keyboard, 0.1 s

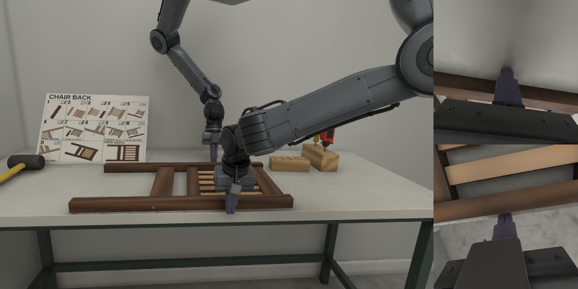R 48 331 618, -4 96 27, 99 0 13, 0. L 0 331 988, 4 96 -27, 99 0 13, 0. Base. Camera 349, 1 25 97, 100 -4 0

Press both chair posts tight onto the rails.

R> d24 r1 w3 z5 L> d24 w3
